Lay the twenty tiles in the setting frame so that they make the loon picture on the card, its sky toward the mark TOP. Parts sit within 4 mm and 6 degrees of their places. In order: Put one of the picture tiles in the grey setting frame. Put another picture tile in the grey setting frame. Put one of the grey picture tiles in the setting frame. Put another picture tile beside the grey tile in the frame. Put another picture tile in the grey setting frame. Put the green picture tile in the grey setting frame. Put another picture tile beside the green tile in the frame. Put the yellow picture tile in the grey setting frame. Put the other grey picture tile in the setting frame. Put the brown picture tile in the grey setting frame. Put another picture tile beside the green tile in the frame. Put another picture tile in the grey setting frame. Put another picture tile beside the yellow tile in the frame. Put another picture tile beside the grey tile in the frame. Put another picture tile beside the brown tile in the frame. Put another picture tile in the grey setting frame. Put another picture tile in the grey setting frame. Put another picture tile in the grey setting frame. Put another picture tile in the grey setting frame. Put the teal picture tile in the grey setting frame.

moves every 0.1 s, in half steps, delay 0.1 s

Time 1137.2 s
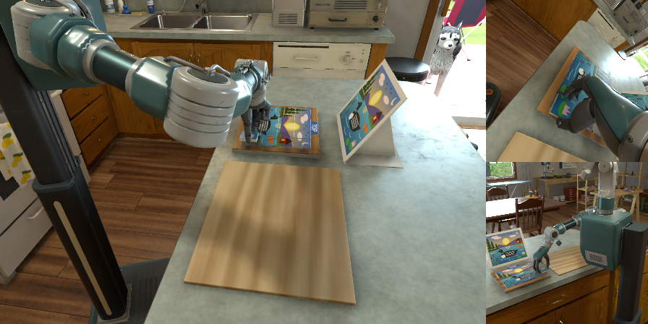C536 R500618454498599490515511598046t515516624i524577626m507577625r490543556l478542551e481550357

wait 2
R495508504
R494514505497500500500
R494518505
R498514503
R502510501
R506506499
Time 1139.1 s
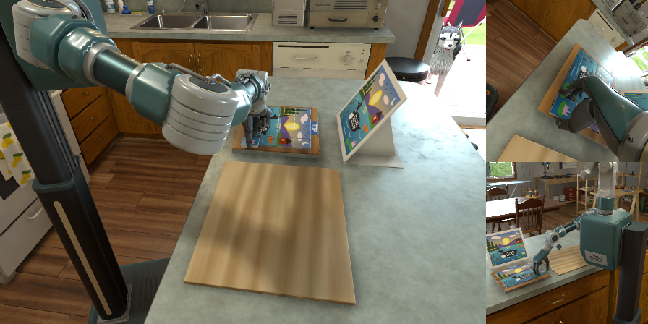C536 R501623454499600494515506599048t515515624i524578626m507578625r490543556l478542551e479553356

R493492502526500495500t500497500i500503500m500503500
R499496514t500496500i500505500m500504500r500499502l501498502
R502498524506500499500r500498506l501497503
R502498530r500499505l500499504e515498519
R502500527l500499503
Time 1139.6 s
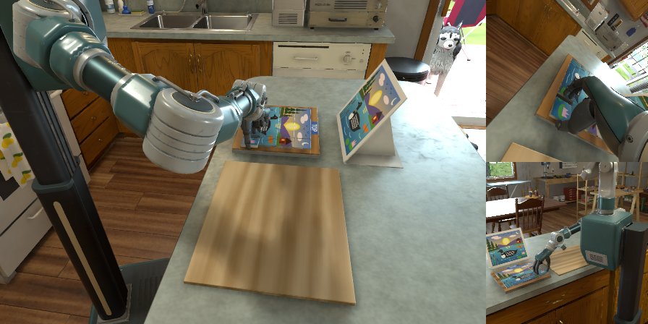C536 R500622456502599512515488598057t515511624i524583626m507582625r490541559l479540553e475556351

R501500518r500500502
R497500510r500500502l500500502
Rr500500502l501500502
Rr500500502
Rl501500502
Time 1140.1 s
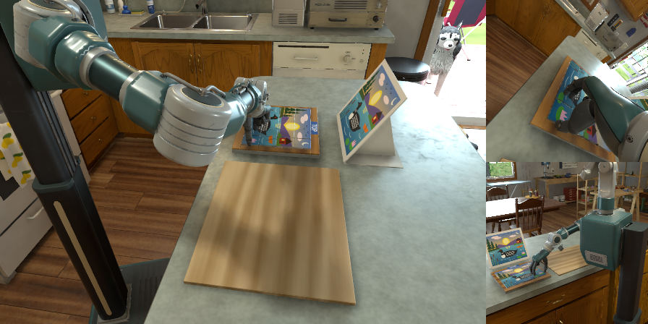C536 R501622460502599512515488598058t515510624i524584626m507583625r490541564l479539557e477556354

Rr500499501
Rr500499501
Rl500500501
hold
R497498500
R497496498t501501500
R498486493499500502500
R497470490496500502500
R501452483492500501500
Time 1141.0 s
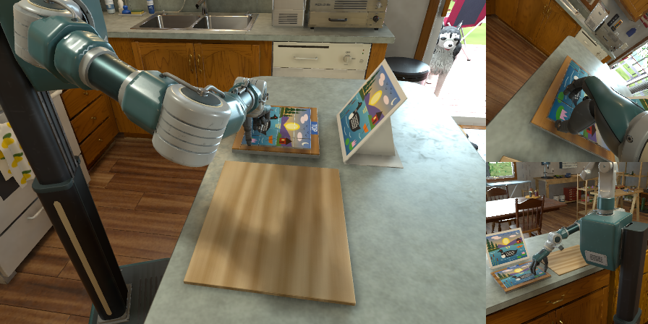C536 R501621459502599511515488598058t515510624i524584626m507583625r490540566l479539560e477555353

R504440468492500501500
R509430449492500501500
R512422429492500501500
R513420417492500501500
R514426413490500503500
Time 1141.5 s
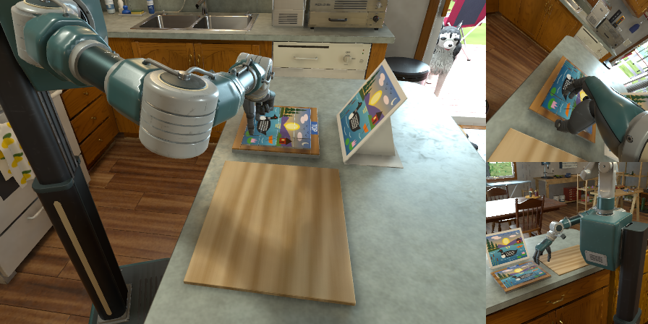C536 R503608450501600505515494599057t515511624i524584626m507583625r490540566l479539560e473546346

R513436417
R511446423e456474459
R510460435e460476464
R508480450e468486473
R504494468e479500484
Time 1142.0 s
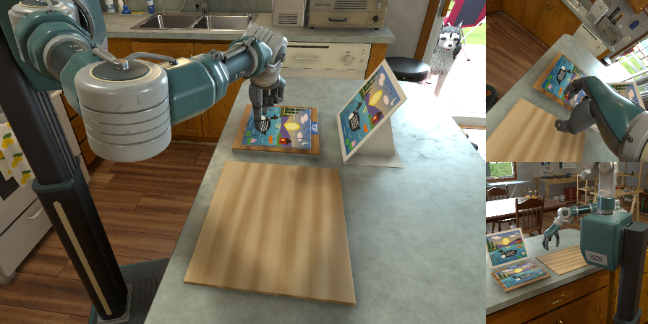C536 R507591427500600501515499599057t515511624i524584626m507583625r490540566l479539560e462538334

R502500481e486504489
R500500490e492500494
hold
hold
hold
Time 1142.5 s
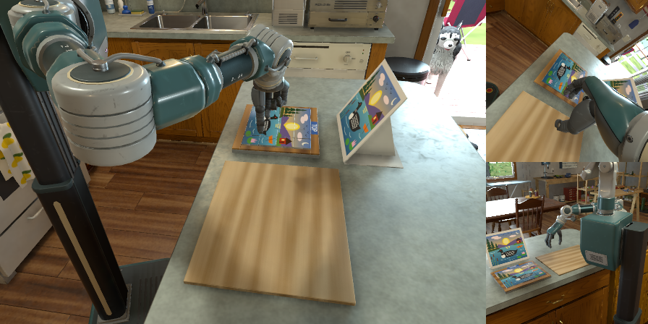C536 R508590422500600500515500599057t515511624i524584626m507583625r490540566l479539560e459538331

hold
hold
hold
hold
hold
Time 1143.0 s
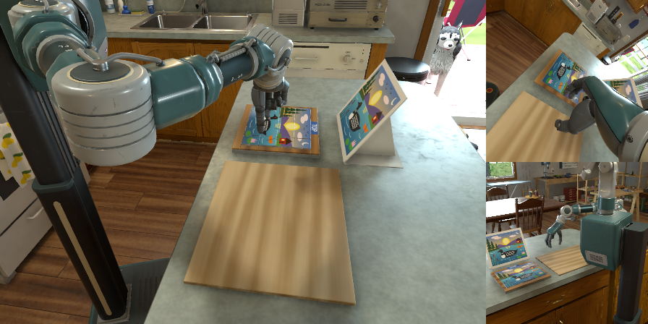C536 R508590422500600500515500599057t515511624i524584626m507583625r490540566l479539560e459538331

hold
hold
